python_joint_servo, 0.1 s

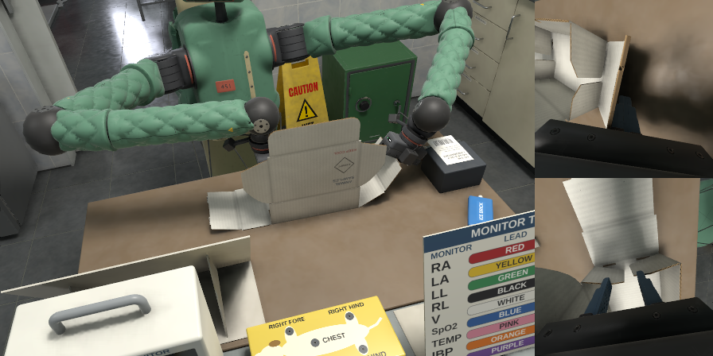R joints 108 38 -96 112 104 -89 -8, 684 -72 82, 1 0 -100, -99 15 -1, 45. L joints 114 56 -114 105 130 -65 28, 739 234 39, -9 -53 -84, 14 83 -54, 0. Torso joints 444. Base. Camera 1475 -290 832, -72 20 -67, 34 94 -8
right.servo_j([1.885, 0.660, -1.672, 1.958, 1.820, -1.552, -0.137])
right.gripper.move(0.045)
left.servo_j([1.986, 0.978, -1.986, 1.839, 2.265, -1.137, 0.494])
left.gripper.move(0.000)
torso.move(0.444)
base.move(0.000, 0.000, 0.000)

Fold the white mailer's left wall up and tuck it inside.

right.servo_j([1.874, 0.659, -1.683, 1.961, 1.813, -1.547, -0.133])
right.gripper.move(0.046)
left.servo_j([1.992, 0.970, -1.969, 1.842, 2.317, -1.121, 0.494])
torso.move(0.442)
